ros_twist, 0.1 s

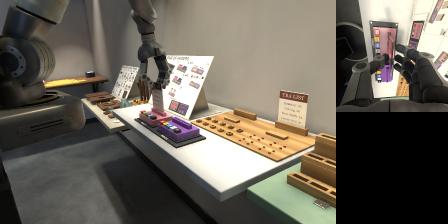R 548 110 163, 10 -1 -99, 98 -18 10, 13, tips 0 -20 176, 30 17 178, 0 17 178, -30 17 178. Base. Camera -45 -681 327, 61 74 -29, 76 -65 -7

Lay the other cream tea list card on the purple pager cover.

twist: {linear: {x: -0.003, y: -0.002, z: 0.165}, angular: {x: 0.00, y: 0.00, z: 0.00}}
gripper: {position: 0.016}
thumb: {thumb_x: 0.000, thumb_y: 0.000, thumb_z: 0.000}
index: {index_x: 0.000, index_y: 0.000, index_z: 0.000}
middle: {middle_x: 0.000, middle_y: 0.000, middle_z: 0.000}
ring: {ring_x: 0.000, ring_y: 0.000, ring_z: 0.000}
cmd_vel: {linear: {x: 0.000, y: 0.000}, angular: {z: 0.00}}
